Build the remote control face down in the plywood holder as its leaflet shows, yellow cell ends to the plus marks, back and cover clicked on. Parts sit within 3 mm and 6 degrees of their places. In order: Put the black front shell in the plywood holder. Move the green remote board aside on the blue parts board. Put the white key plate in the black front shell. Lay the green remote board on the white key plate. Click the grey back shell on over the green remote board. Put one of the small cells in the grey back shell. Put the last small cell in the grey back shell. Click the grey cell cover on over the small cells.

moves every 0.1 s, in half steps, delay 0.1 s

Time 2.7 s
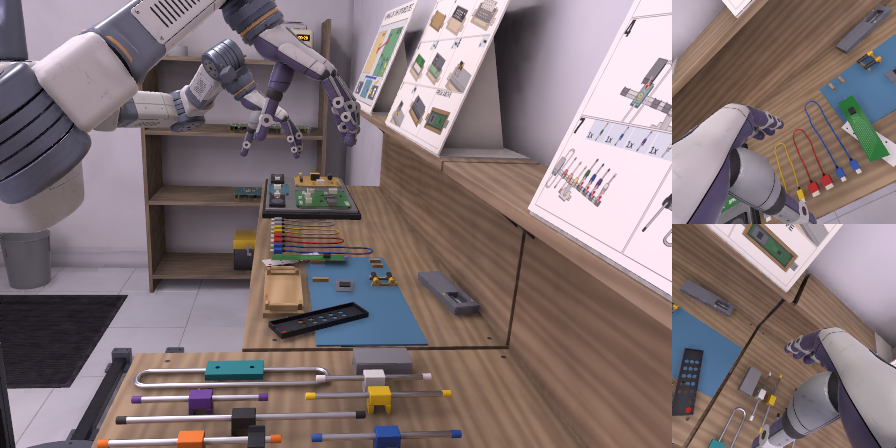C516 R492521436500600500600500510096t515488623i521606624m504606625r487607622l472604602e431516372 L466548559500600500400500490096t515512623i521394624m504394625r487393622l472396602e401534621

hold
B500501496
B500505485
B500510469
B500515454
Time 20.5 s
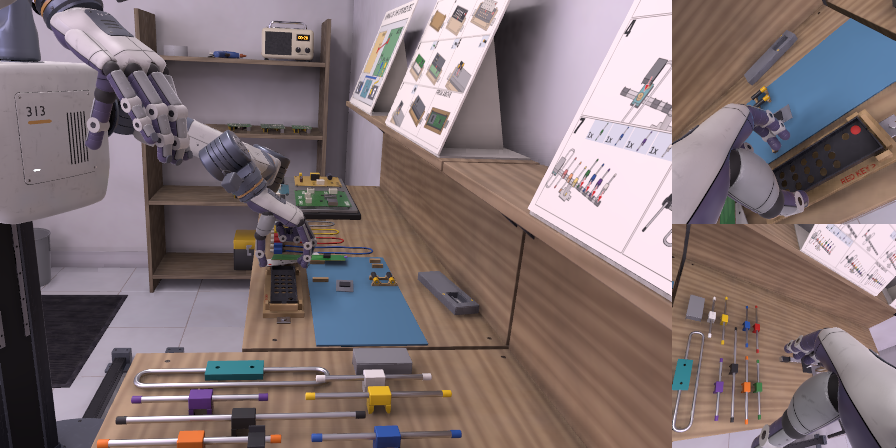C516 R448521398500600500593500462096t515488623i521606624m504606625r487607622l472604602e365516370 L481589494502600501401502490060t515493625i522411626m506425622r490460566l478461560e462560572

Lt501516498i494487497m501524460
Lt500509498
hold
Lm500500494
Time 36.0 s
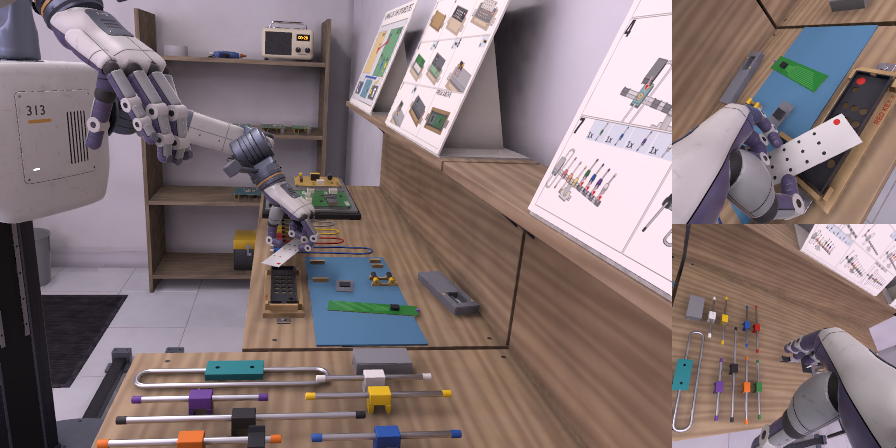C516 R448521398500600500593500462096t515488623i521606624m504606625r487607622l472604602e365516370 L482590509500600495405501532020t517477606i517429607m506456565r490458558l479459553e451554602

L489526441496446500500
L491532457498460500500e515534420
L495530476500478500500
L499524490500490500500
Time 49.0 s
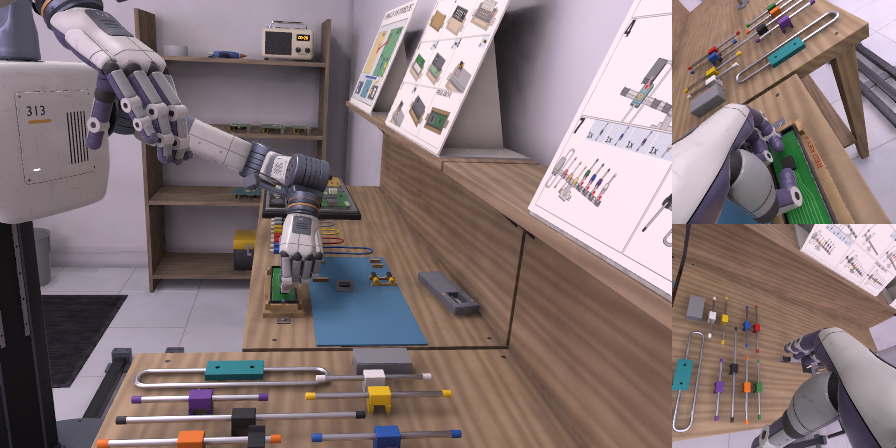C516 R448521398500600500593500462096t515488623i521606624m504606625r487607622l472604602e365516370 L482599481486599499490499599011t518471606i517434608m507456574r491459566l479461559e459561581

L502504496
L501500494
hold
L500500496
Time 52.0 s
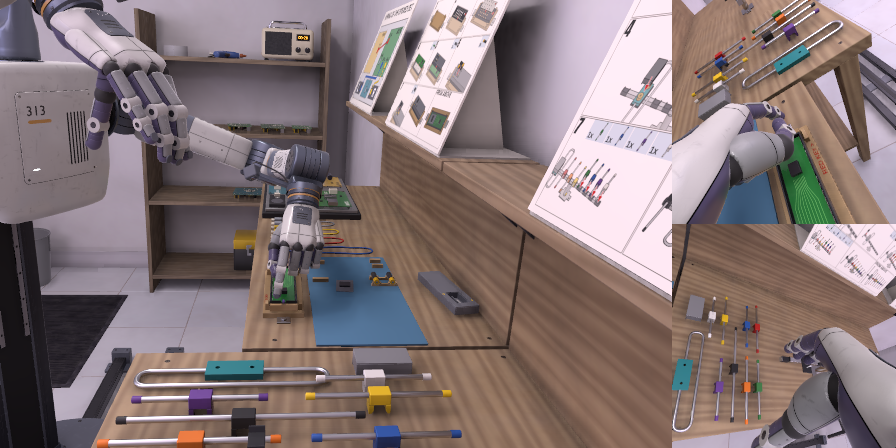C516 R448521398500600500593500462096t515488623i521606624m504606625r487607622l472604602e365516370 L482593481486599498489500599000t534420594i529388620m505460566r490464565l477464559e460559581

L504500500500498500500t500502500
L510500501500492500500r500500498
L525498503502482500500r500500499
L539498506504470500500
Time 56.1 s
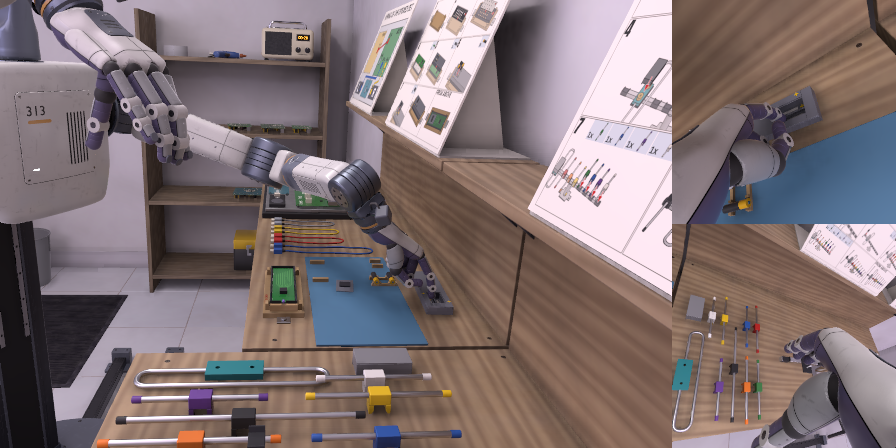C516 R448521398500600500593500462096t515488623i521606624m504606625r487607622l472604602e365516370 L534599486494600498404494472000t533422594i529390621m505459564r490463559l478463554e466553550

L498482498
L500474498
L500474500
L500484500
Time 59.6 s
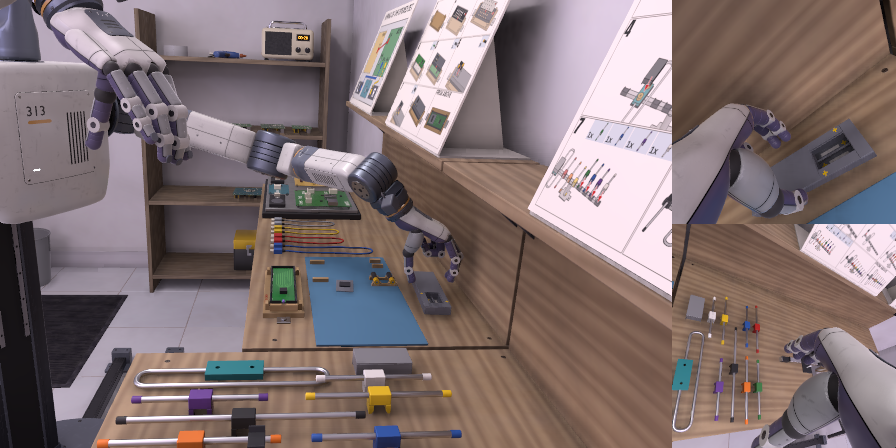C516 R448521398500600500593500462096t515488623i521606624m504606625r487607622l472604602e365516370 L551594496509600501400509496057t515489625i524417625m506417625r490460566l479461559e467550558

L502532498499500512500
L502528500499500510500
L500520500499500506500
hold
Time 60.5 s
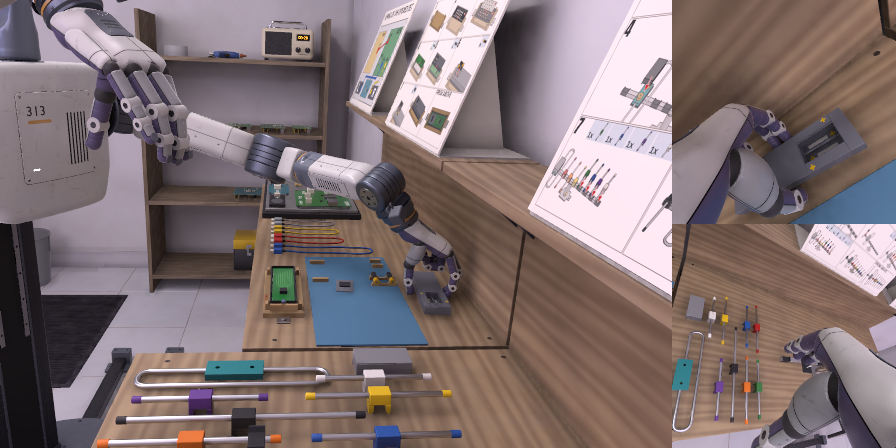C516 R448521398500600500593500462096t515488623i521606624m504606625r487607622l472604602e365516370 L551601495501600500400501496052t515487625i524420625m506420626r490460566l479461559e467551554

Lt501493499i500502500m500503499r500500499
Lt502475494i499508498m500509496r500500497l500500498
Lt504460487i498516496m499516493l501500497
Lt504459485i498520495m499520492r500500497
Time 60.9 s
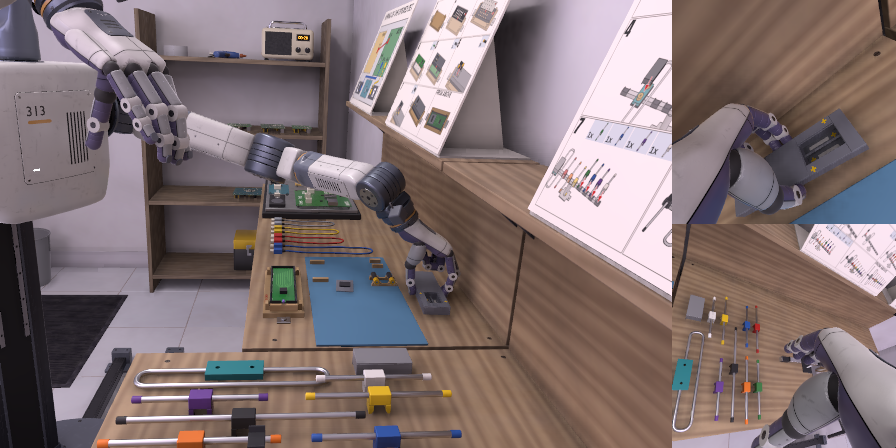C516 R448521398500600500593500462096t515488623i521606624m504606625r487607622l472604602e365516370 L551600495501600500400501496043t515483625i524425626m506425626r490460565l478461559e467551554

Lt504458484i498524494m499523492r500500497l501499498
Ll501500498
Lr500500497l500500498
Ll500500498
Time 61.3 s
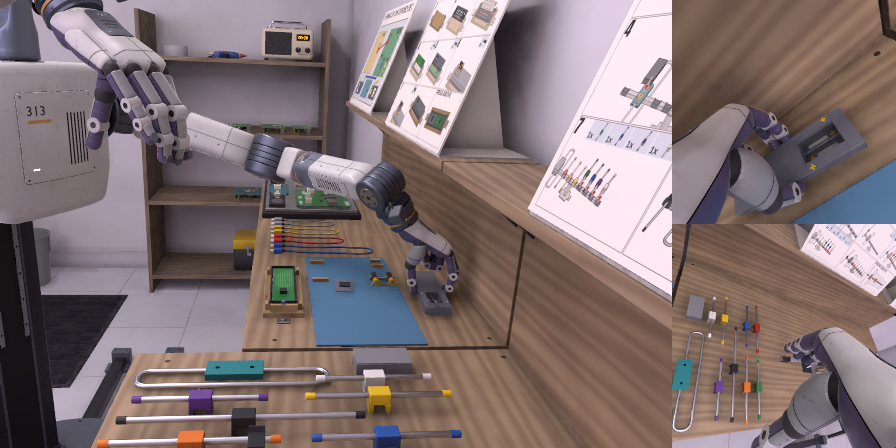C516 R448521398500600500593500462096t515488623i521606624m504606625r487607622l472604602e365516370 L551601495501600500400501496041t515481625i525425626m506424625r491460561l479460555e467551554

L500498500i497523494r499500497l500500498
L500492500
L498482500500502500500r500499498l500499498
L488470499500514498500
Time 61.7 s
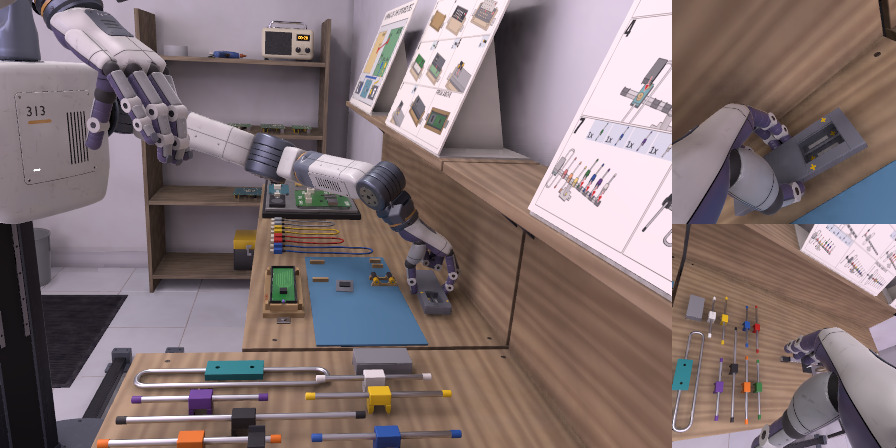C516 R448521398500600500593500462096t515488623i521606624m504606625r487607622l472604602e365516370 L551600495501600500400501496041t515481625i524425626m506425625r490460558l479460553e467551554

L475458497500530498500
L457456497502550498500r499499499l500499499
L441460497502566498500e495490581
L429468496502580498500
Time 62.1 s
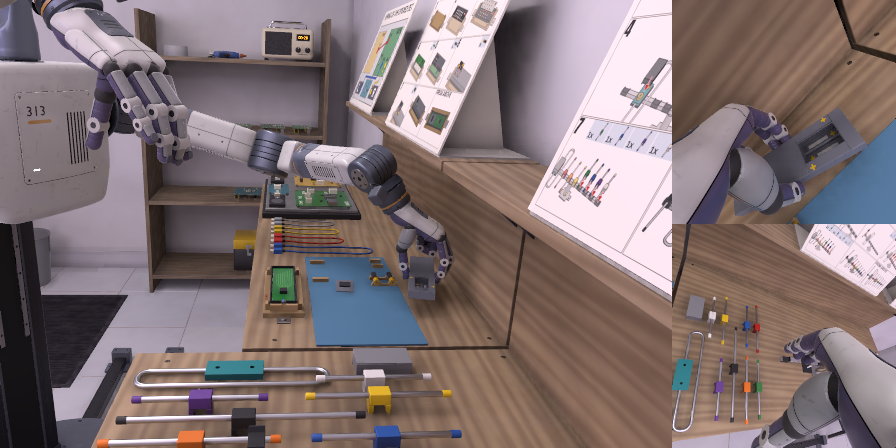C516 R448521398500600500593500462096t515488623i521606624m504606625r487607622l472604602e365516370 L545592495502600500402502521041t515481625i524425626m506425625r490459557l478459551e467550562

L425472497500588500500r500498499
L423476495500592502500
L421480495500592502500
L421486495502592500500
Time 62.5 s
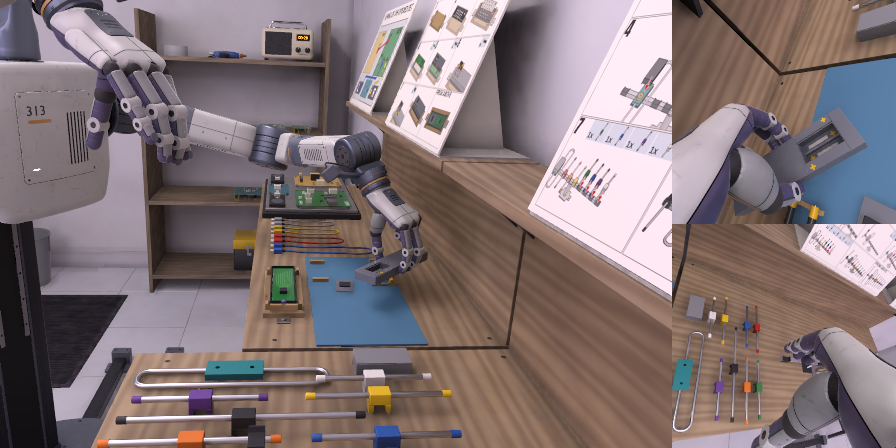C516 R448521398500600500593500462096t515488623i521606624m504606625r487607622l472604602e365516370 L530587494503600500430502572041t515481625i524425626m506425625r490457556l478458551e465549577

L423488495502592500500
L423490495502594502500
L423492495500594504500
L423498495500594504500
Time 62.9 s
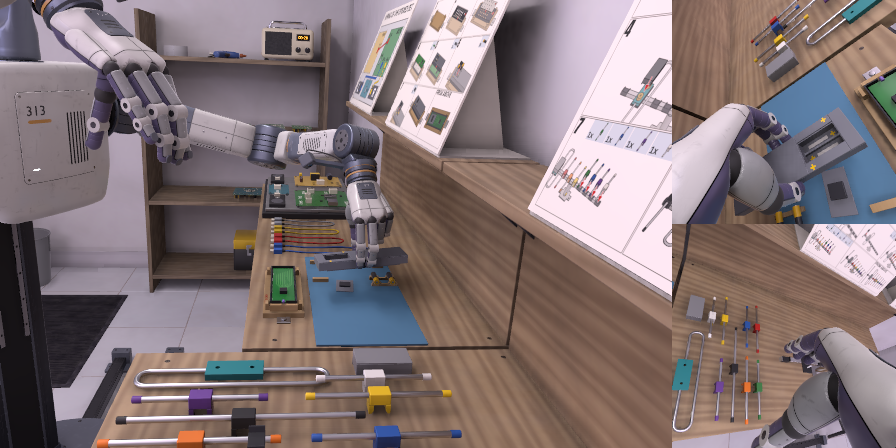C516 R448521398500600500593500462096t515488623i521606624m504606625r487607622l472604602e365516370 L515584493503600500486500599041t515481625i524425626m506425625r490457556l478458551e464549581

L425500495502592502500
L425502495502592502500e512496462
L425504493502594502500
L427508494502594504500
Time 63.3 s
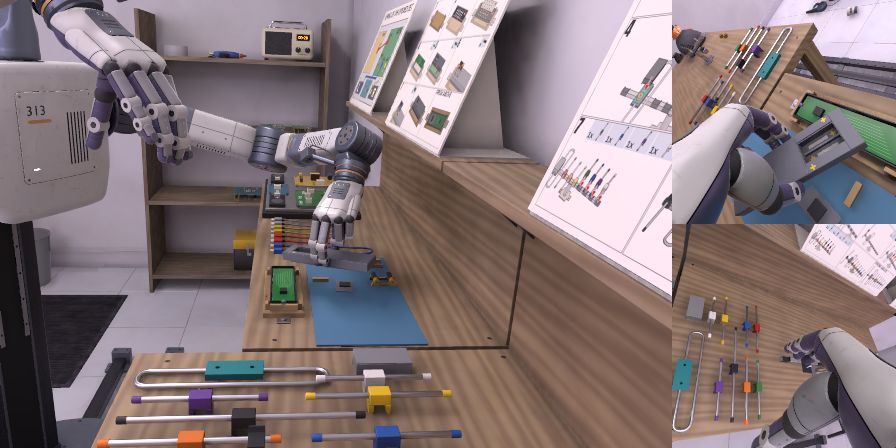C516 R448521398500600500593500462096t515488623i521606624m504606625r487607622l472604602e365516370 L500584492503600499547499588041t515481625i524425626m506425625r490457556l478458551e465550577

L431512494502592504500
L435516493502588504500
L443520494502582502500
L455526495502568502500e507494457
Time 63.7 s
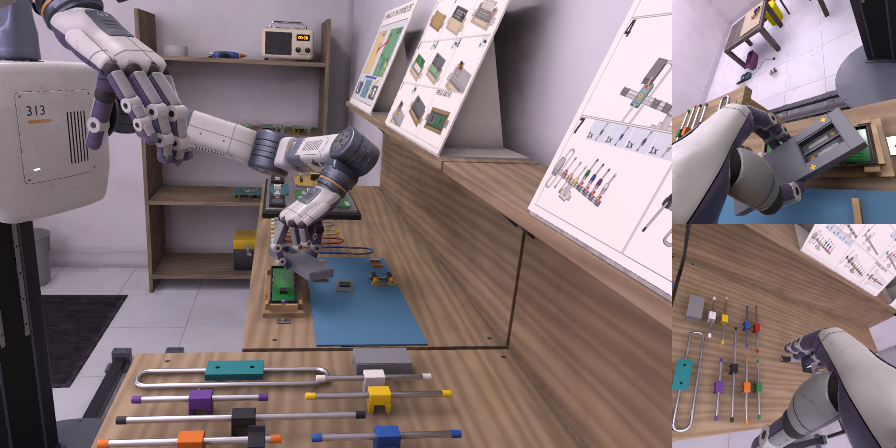C516 R448521398500600500593500462096t515488623i521606624m504606625r487607622l472604602e365516370 L486587491501600499589499546041t515481625i524425626m506425625r490457556l478458551e466551567

L469526495502554502500e508482467
L484524498502536502500e505488475
L494520499500520502500e502496484
L498512500500508502500
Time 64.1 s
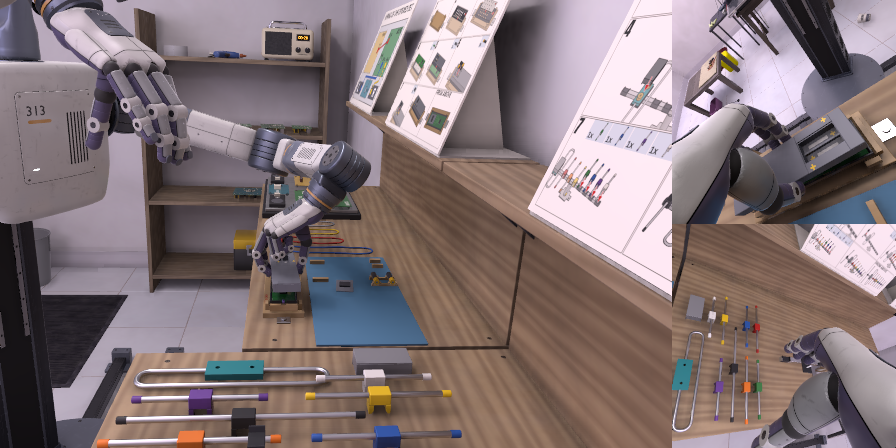C516 R448521398500600500593500462096t515488623i521606624m504606625r487607622l472604602e365516370 L481592491500600500599500514041t515481625i524425626m506425625r490457556l478458551e468549560

hold
L500500500
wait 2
L500504502500502500500
L500508504
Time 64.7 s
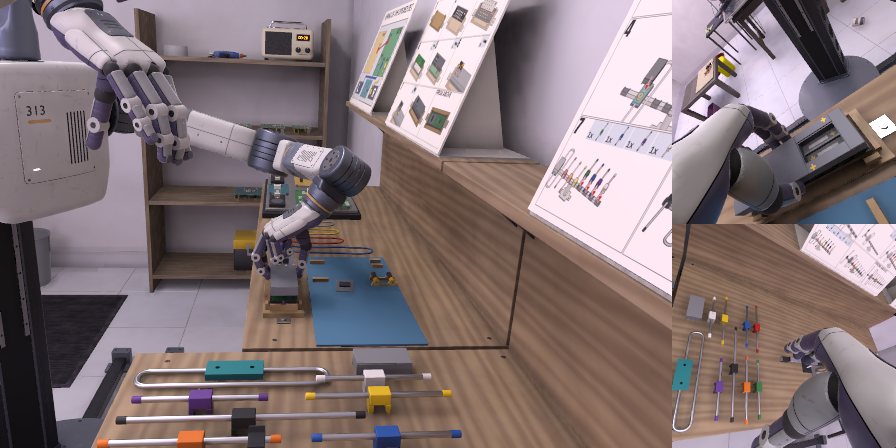C516 R448521398500600500593500462096t515488623i521606624m504606625r487607622l472604602e365516370 L481593491500600500599500512041t515481625i524425626m506425625r490457556l478458551e468549559

L500510502500502502500
L500510502
L500514500
L500518500
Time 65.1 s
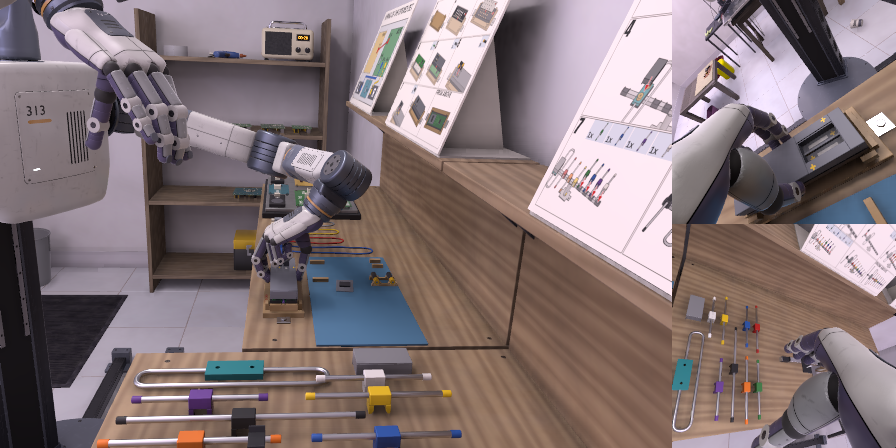C516 R448521398500600500593500462096t515488623i521606624m504606625r487607622l472604602e365516370 L481595491499600500599501510041t515481625i524425626m506425625r490457556l478458551e467550559

L500524500
L500532500502500500500
L500532500
hold
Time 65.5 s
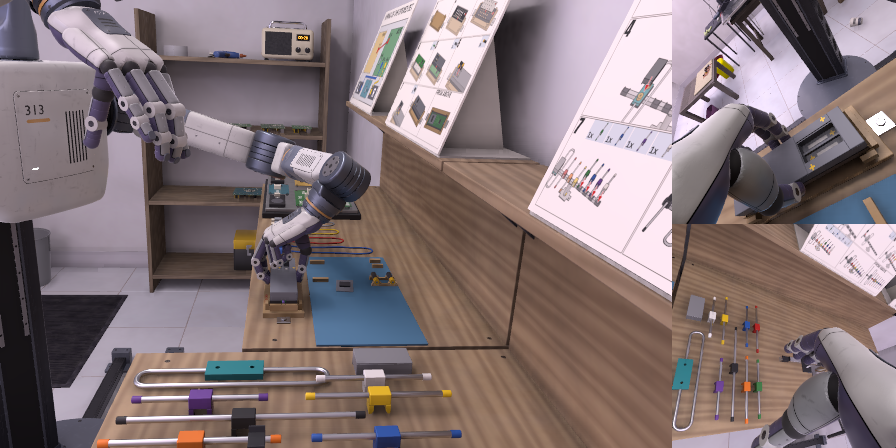C516 R448521398500600500593500462096t515488623i521606624m504606625r487607622l472604602e365516370 L481595491499600500599501510041t515482624i524425625m506425625r490457556l478458551e467550559

hold
L502520502
L502512502
L502506500
L500500500t503467490i498517496m500517495
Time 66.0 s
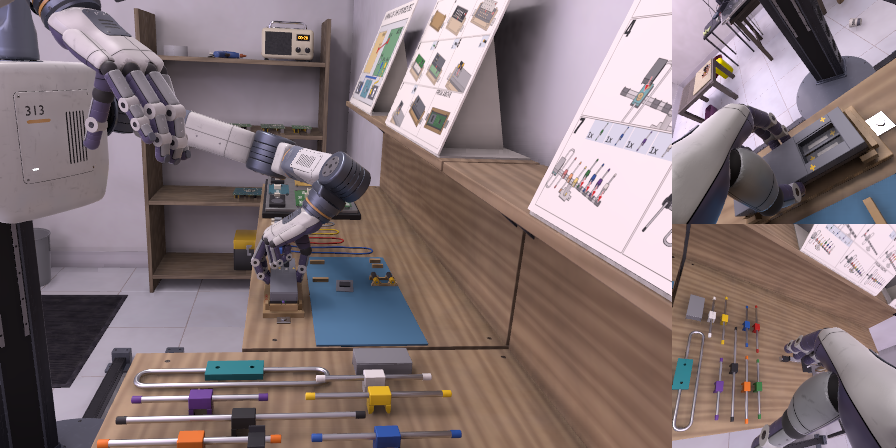C516 R448521398500600500593500462096t515488623i521606624m504606625r487607622l472604602e365516370 L481595491499600500599501510041t515482624i524425625m506425625r490457556l478458551e467550559

L500500500t501488498i499506499m500506499
Lt500501500i500499500m500499500
L500500500t500503500i500497500m500497500
Lt500504500i500495500m500496500
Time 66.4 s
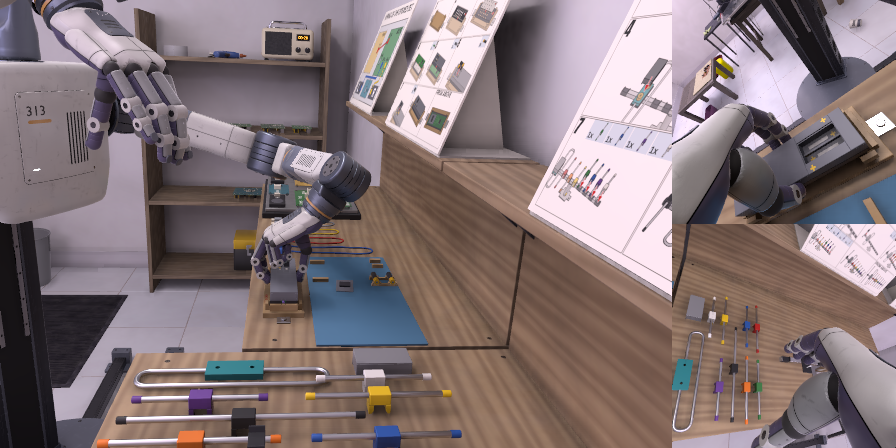C516 R448521398500600500593500462096t515488623i521606624m504606625r487607622l472604602e365516370 L481595491499600500599501510045t515484624i524424625m506424625r490457556l478458551e467550559

Lt500510500i500490500m500490500r500502503l500501504
Lt500507500i500494500m500494500r500501503l500501503
Lt500503500i500498500m500498500r500502506l501502506
L500498500t500499500r500501504l500501503
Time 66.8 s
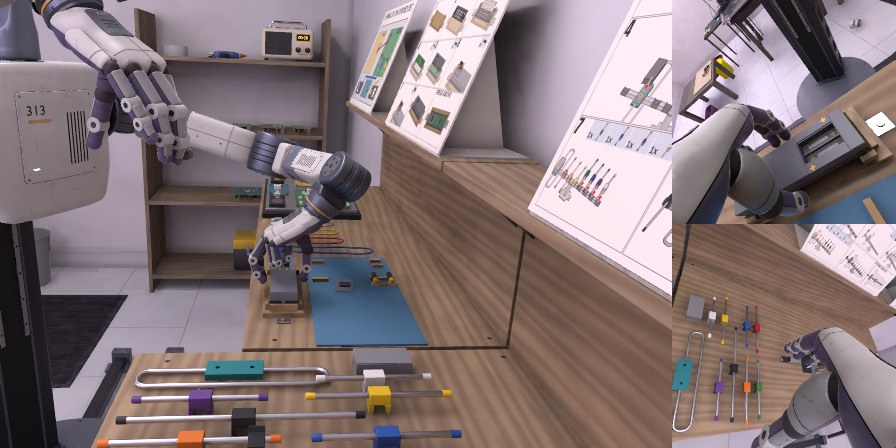C516 R448521398500600500593500462096t515488623i521606624m504606625r487607622l472604602e365516370 L481595491499600500599501510061t515492624i524415625m506416625r490458559l478460554e467550559

L500492500t500498500r500500502l500500503
L500484500r500500502l500500502e505480506
L500470500l501501502e509464507
L502460500r500500502l501500501
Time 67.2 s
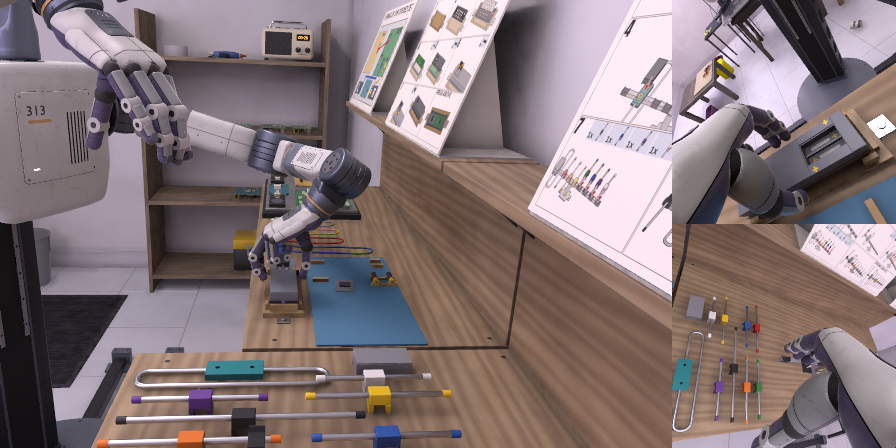C516 R448521398500600500593500462096t515488623i521606624m504606625r487607622l472604602e365516370 L481593491499600500599501510059t515490624i524416625m506417625r490459563l478461558e468549559

L500462500r500500502l501500501
L500476500
L500488500
L500496500r500501501
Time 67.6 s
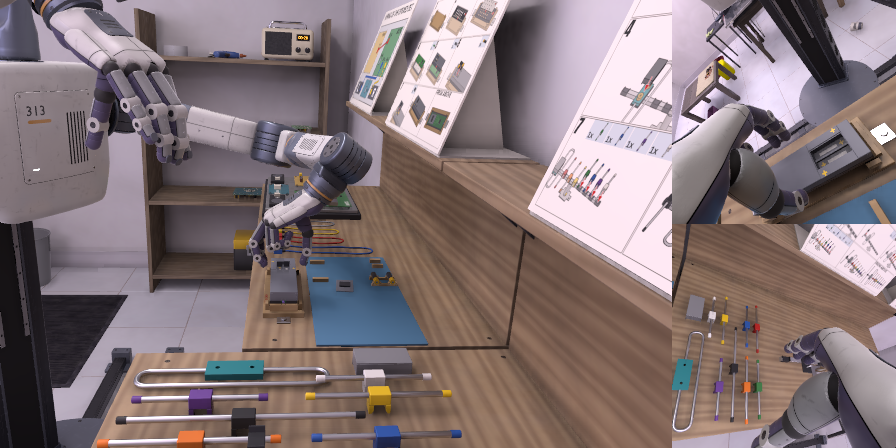C516 R448521398500600500593500462096t515488623i521606624m504606625r487607622l472604602e365516370 L481586491499600500599501510059t515490624i524416625m506417625r490459565l479461559e469544560

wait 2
Li500499500
Lt500505501i498494501m499512496
Lt500513501i495486501m499530480
Lt500518499i494482499m499535462
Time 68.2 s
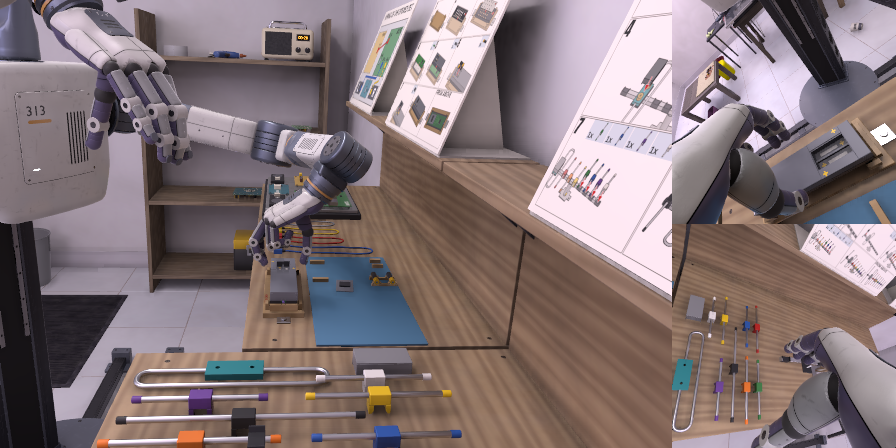C516 R448521398500600500593500462096t515488623i521606624m504606625r487607622l472604602e365516370 L481586491499600500599501510059t515491625i523414626m506420624r490460566l479461559e469544560

Lt500516498i493486497m500524460
Li496493498
hold
Lm501501494
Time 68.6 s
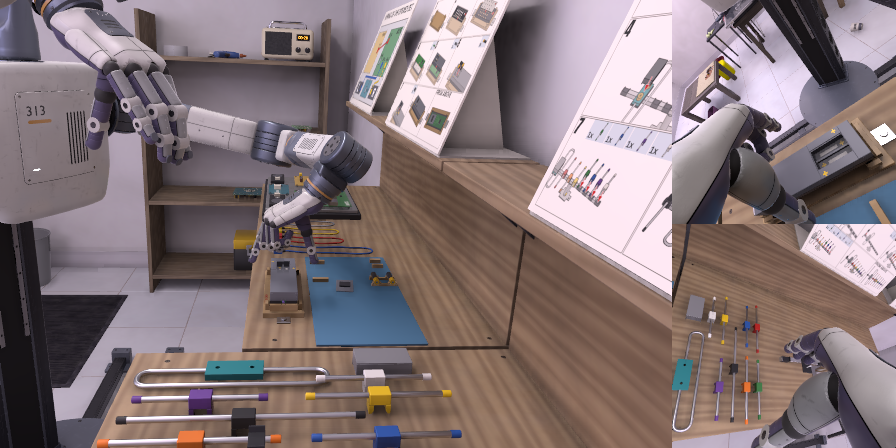C516 R448521398500600500593500462096t515488623i521606624m504606625r487607622l472604602e365516370 L481586491499600500599501510070t515511623i516395624m506456580r490460566l479461559e469544560

Lm500500496
Lt500494501i499506501m500500497
L502496502500496500500t500484501i499517499
L506492501500490498500t500485499i500516497
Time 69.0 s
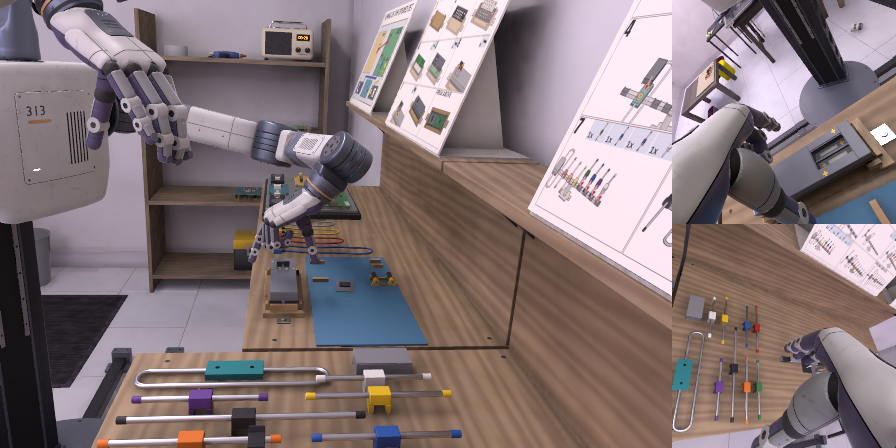C516 R448521398500600500593500462096t515488623i521606624m504606625r487607622l472604602e365516370 L481586491499600500599501510069t515510623i515397624m506457575r490460566l479461559e469544560

L513490505498476498500t500488494i500514489
L519490508498462498500t500489487i501512484
L526490513498446496500t501490485i501511488
L534492514495434494500t502488488i502510494e491498565
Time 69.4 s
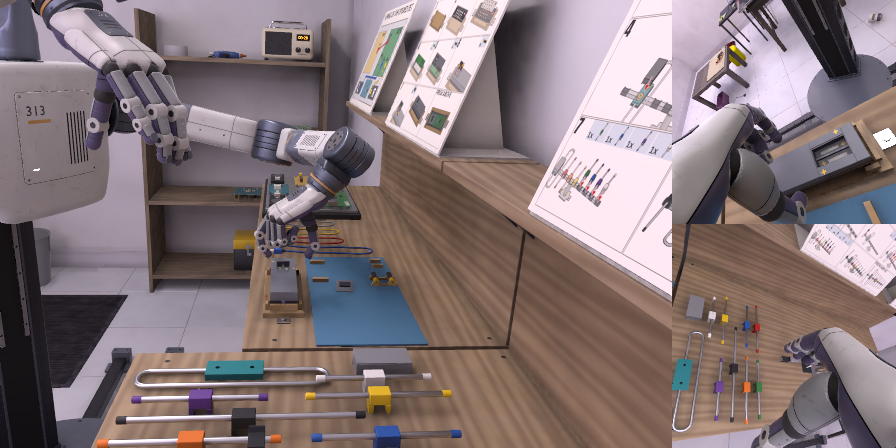C516 R448521398500600500593500462096t515488623i521606624m504606625r487607622l472604602e365516370 L483585492500600500597500525038t515491618i515420614m506457574r490460566l479461559e469544564

L540494518493422495500t501488494i501509499e487498578
L542496519494414497500t501490498i501510500e481500583
L544496519492410497500t501491500i501505500e476500585
L544498519491408495500t501494500i501504500
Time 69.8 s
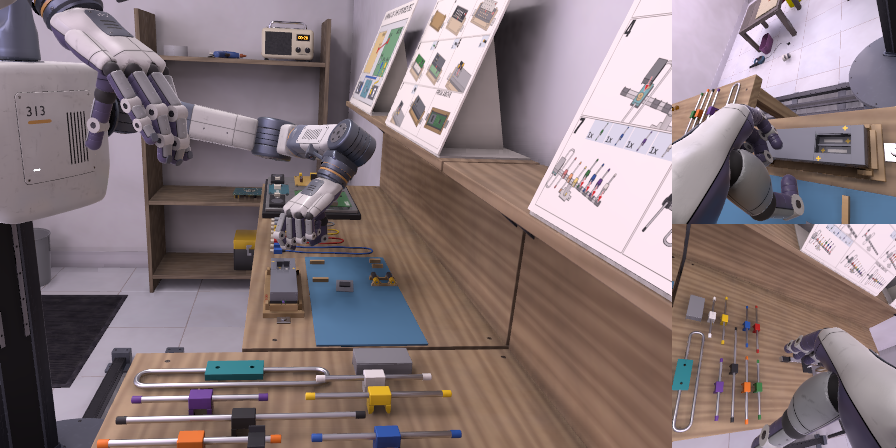C516 R448521398500600500593500462096t515488623i521606624m504606625r487607622l472604602e365516370 L490583495504600498572499569017t517476606i517432608m506457574r490460566l479461559e466544578

L544500519489410495500t500501500i500502499
L544502519488410497500t499502499i501507498m500500498r500500499l500500499
L546504519488410497500t500499500i500501500m500499500r500499500l500500501
L546504519488408497500r500500501
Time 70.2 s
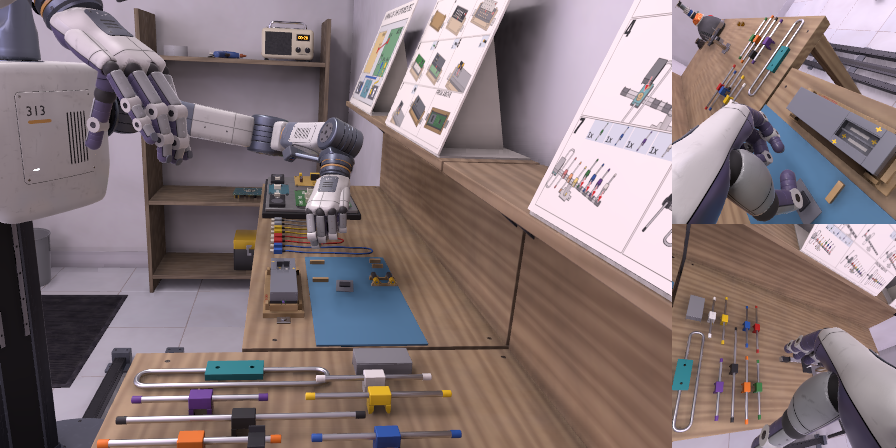C516 R448521398500600500593500462096t515488623i521606624m504606625r487607622l472604602e365516370 L499583498508600495519503598011t517473606i518437607m506457574r490460566l479461559e461544592

L544506517486410498500t500496499i500503499m500499500r500500499l500500499
L544508517484410498500t500499500i500499500m500500501r500501500l500500499
L544510517484410498500t500499500
L544512517484410500500r500500501l500500501
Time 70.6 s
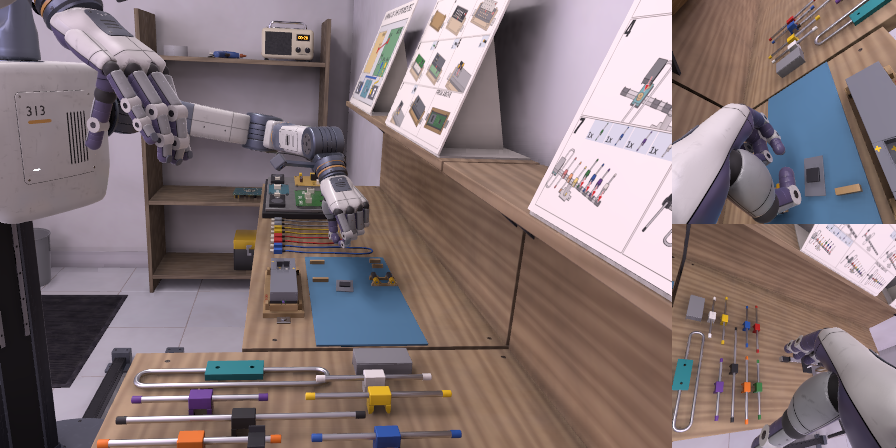C516 R448521398500600500593500462096t515488623i521606624m504606625r487607622l472604602e365516370 L509584502513599493458512590007t517470606i518439607m506456574r490460565l479461559e456543601

L546514517482408500500
L546516517482410500500e507530475
L544518517482414502500e510530467
L542520515482420502500e513532458
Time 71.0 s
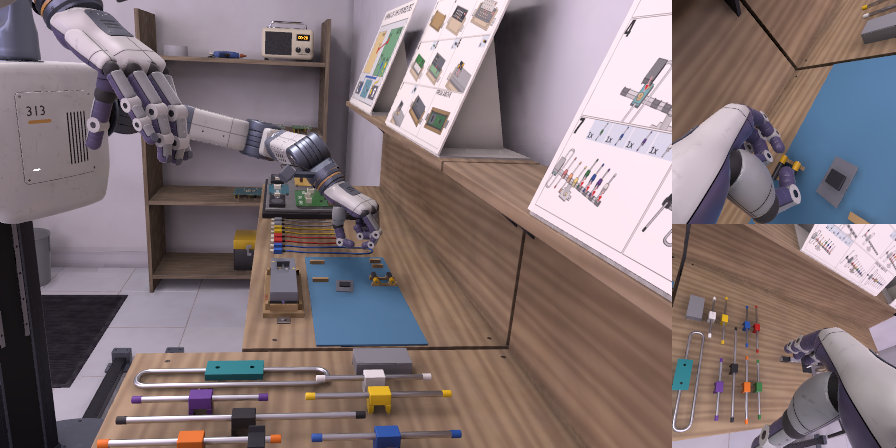C516 R448521398500600500593500462096t515488623i521606624m504606625r487607622l472604602e365516370 L518587505517598489414520548008t517469606i518436608m506456575r490460566l478461560e456548599

L534524514484432502500e511532458
L527526511488446501500
L519524508494462501500
L510522503498478500500
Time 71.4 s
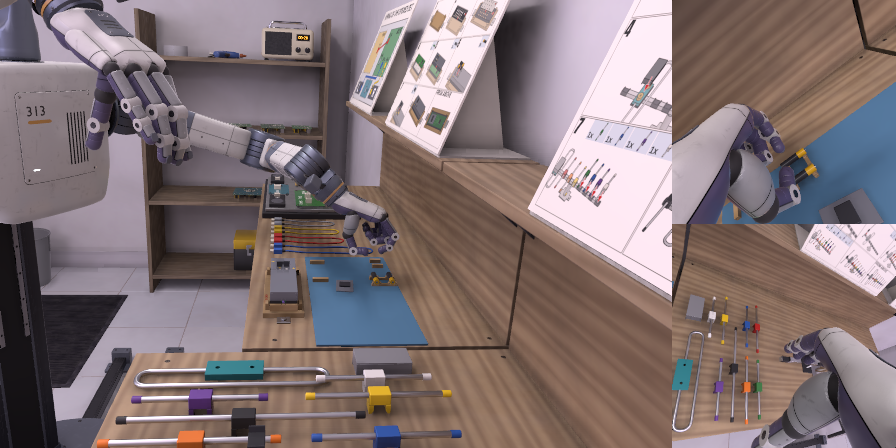C516 R448521398500600500593500462096t515488623i521606624m504606625r487607622l472604602e365516370 L525591508521597487402521501008t517469606i518436608m506456575r490460566l478461560e458554592

L504514502500490500500
hold
hold
L500500500500500500500
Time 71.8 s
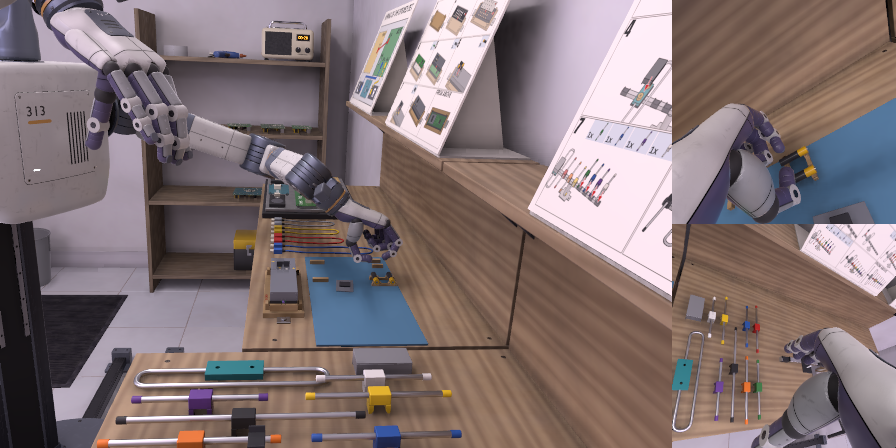C516 R448521398500600500593500462096t515488623i521606624m504606625r487607622l472604602e365516370 L526594509522597488403521491008t517469606i518436608m506456575r490460566l478461560e458556589

L500500500
L500502500
L500508500
L500516498
L500528498
L500536498
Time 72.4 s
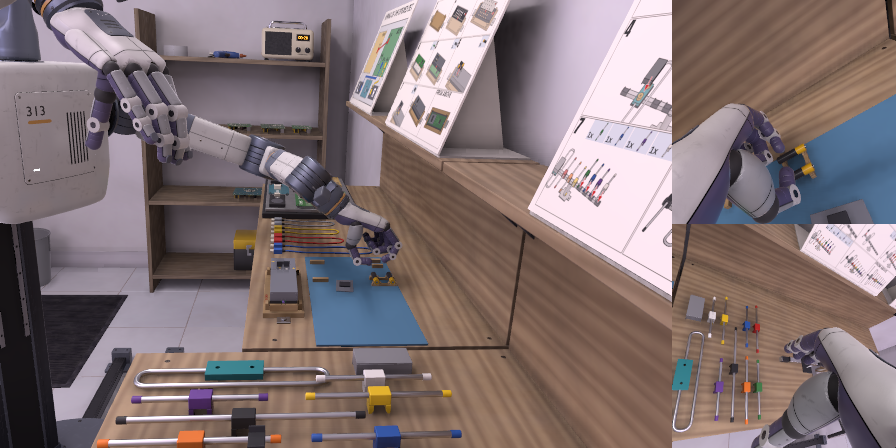C516 R448521398500600500593500462096t515488623i521606624m504606625r487607622l472604602e365516370 L526596508522597488403521491008t517469606i518436608m506456575r490460566l478461560e458557589

L500538500
L500532498
L500522500
L500514500
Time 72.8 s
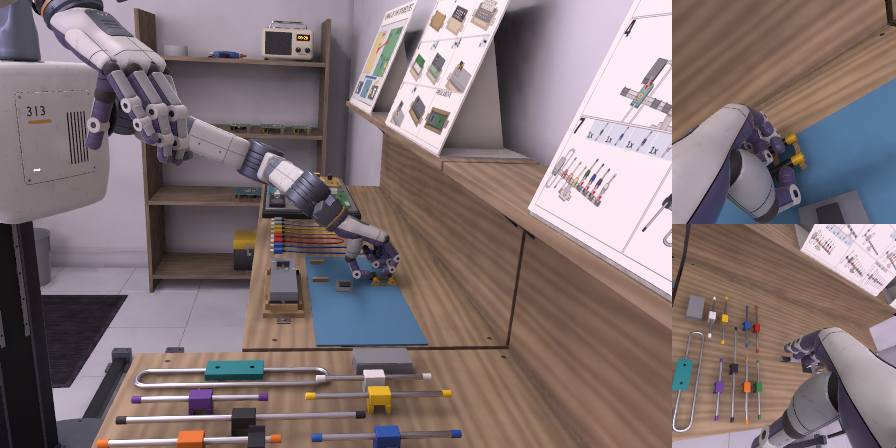C516 R448521398500600500593500462096t515488623i521606624m504606625r487607622l472604602e365516370 L526602508522597488403521491008t517469606i518436608m506456575r490460566l478461560e457560588

hold
hold
Lt500497500i500503500
Lt500495500i500505500
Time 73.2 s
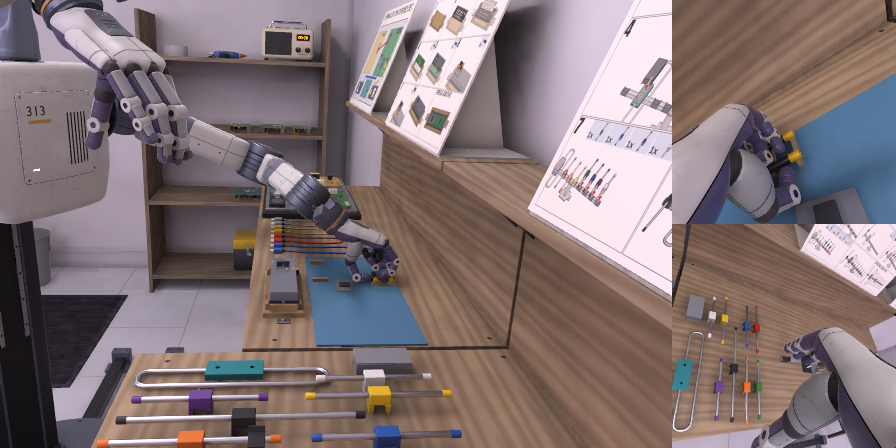C516 R448521398500600500593500462096t515488623i521606624m504606625r487607622l472604602e365516370 L526604508522597488403521491008t517469606i518436608m506456575r490460566l478461560e457560588

hold
Li500505500
Li500505500
Lt500499500i501505500
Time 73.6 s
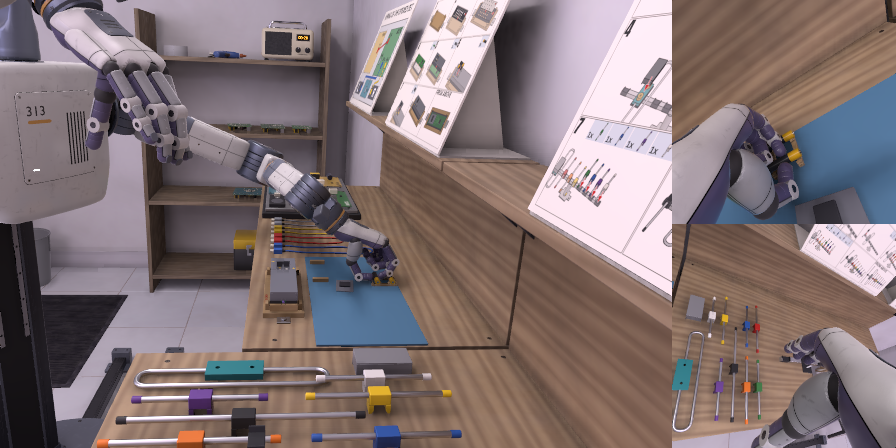C516 R448521398500600500593500462096t515488623i521606624m504606625r487607622l472604602e365516370 L526603508522597488403521491000t517464606i518442608m506456575r490460566l478461560e457560588

Lt500502499i500501499
Lt500501499m500500498r500499498l501500498
Lt500498499i500502499m500500497r500500497
Lt500498500m500500497r500500497l501500497
